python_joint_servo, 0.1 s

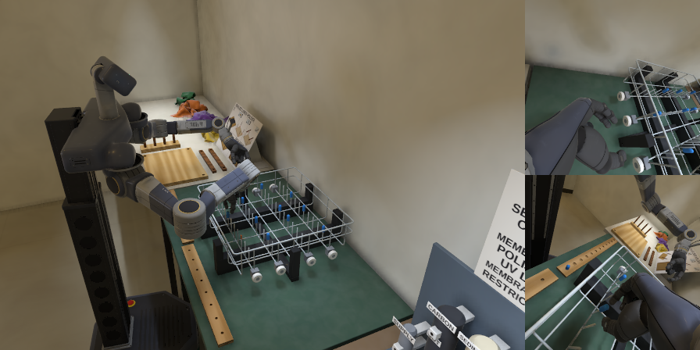R joints 48 85 -88 90 120 -80 -72, 425 -130 174, -1 0 -100, -35 94 0, 12, tips 15 29 124, 15 68 126, 7 43 74, -10 40 66, -21 39 60. L joints 69 71 -84 76 114 -62 32, 539 250 170, -16 -87 -47, -90 -6 43, 46, tips 14 -16 124, 23 -77 125, 6 -78 125, -10 -40 66, -22 -39 59. Torso joints 574. Base. Camera 264 -1349 986, 21 85 -48, 97 -23 0
right.servo_j([0.836, 1.486, -1.527, 1.566, 2.096, -1.391, -1.249])
right.gripper.move(0.012)
right.move_thumb(0.015, 0.029, 0.124)
right.move_index(0.015, 0.068, 0.126)
right.move_middle(0.007, 0.043, 0.074)
right.move_ring(-0.010, 0.040, 0.066)
right.move_little(-0.021, 0.039, 0.060)
left.servo_j([1.199, 1.239, -1.466, 1.326, 1.985, -1.082, 0.552])
left.gripper.move(0.046)
left.move_thumb(0.014, -0.016, 0.124)
left.move_index(0.023, -0.077, 0.125)
left.move_middle(0.006, -0.078, 0.125)
left.move_ring(-0.010, -0.040, 0.066)
left.move_little(-0.022, -0.039, 0.059)
torso.move(0.574)
base.move(0.000, 0.000, 0.000)

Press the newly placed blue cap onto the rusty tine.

right.servo_j([0.866, 1.521, -1.490, 1.654, 2.123, -1.384, -1.193])
right.gripper.move(0.011)
right.move_index(0.015, 0.065, 0.125)
right.move_middle(0.006, 0.043, 0.074)
left.servo_j([1.203, 1.228, -1.472, 1.326, 1.980, -1.076, 0.543])
torso.move(0.580)
